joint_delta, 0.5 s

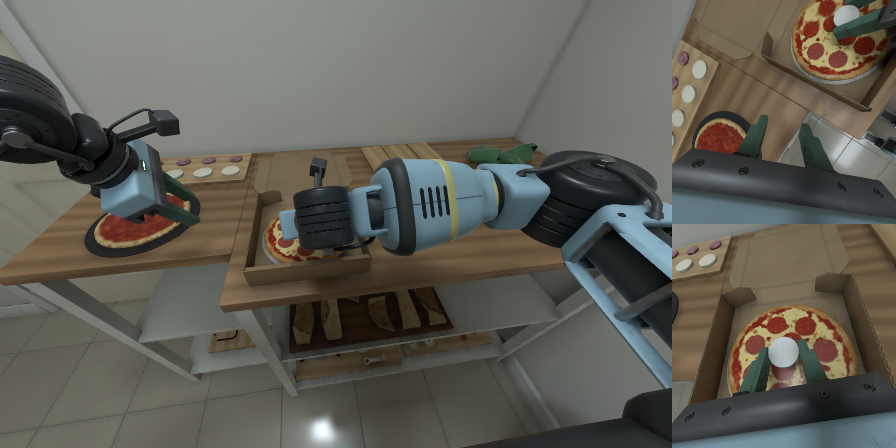R joints 122 19 -93 110 -137 82 87, 575 1 49, 73 12 -68, 15 -99 -1, 38. L joints 136 52 -90 112 -93 76 -13, 554 208 128, 42 -20 -89, -88 -31 -35, 44. Torso joints 351. Base. Camera 215 -11 376, 72 -10 -69, -13 -99 0

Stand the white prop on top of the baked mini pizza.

R492502496500495495503522 L491465497476467507659500 T502 B500500500
